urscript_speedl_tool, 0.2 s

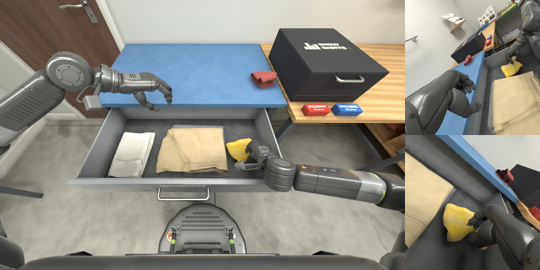R 206 542 249, 1 98 17, 9 -17 98, 7, tips 14 35 125, 24 56 126, 6 56 126, -10 43 56, -22 42 51. L -135 324 333, 28 95 13, -85 31 -42, 31, tips 15 -24 124, 21 -69 125, 4 -70 125, -12 -71 121, -28 -72 109. Base. Head 0 48. Camera 598, 0 84 54, 100 0 0

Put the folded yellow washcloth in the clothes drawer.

speedl(in_tool([-0.011, -0.054, 0.043, 0.38, -0.02, 0.09]), a=5) # right
rq_move(254) # right
set_thumb([0.000, 0.000, 0.000]) # right
set_index([0.000, 0.000, 0.000]) # right
set_middle([0.000, 0.000, 0.000]) # right
set_ring([0.000, 0.000, 0.000]) # right
set_little([0.000, 0.000, 0.000]) # right
speedl(in_tool([0.000, 0.000, 0.000, 0.00, 0.00, 0.00]), a=5) # left
rq_move(172) # left
set_thumb([0.000, 0.000, 0.000]) # left
set_index([0.000, 0.000, 0.000]) # left
set_middle([0.000, 0.000, 0.000]) # left
set_ring([0.000, 0.000, 0.000]) # left
set_little([0.000, 0.000, 0.000]) # left
set_base([0.000, 0.000, 0.00])
set_head([0.00, 0.00])
